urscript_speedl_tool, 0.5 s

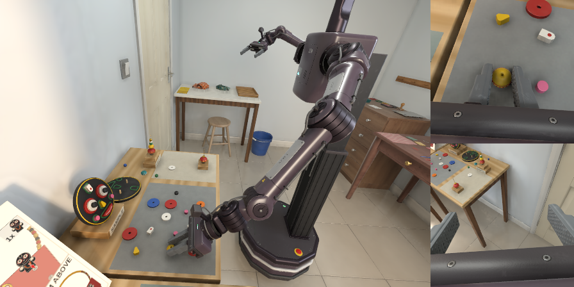R 224 78 1385, -68 47 -56, -64 -2 76, 110. L -79 551 364, -80 60 -8, -9 0 100, 24. Base. Camera 566, 4 47 88, 100 -9 0

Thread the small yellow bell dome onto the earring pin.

speedl(in_tool([0.000, 0.000, 0.000, 0.00, 0.00, 0.00]), a=5) # right
rq_move(0) # right
speedl(in_tool([0.059, 0.120, -0.076, -0.09, 0.00, 0.07]), a=5) # left
rq_move(255) # left
set_base([0.000, 0.000, 0.000])
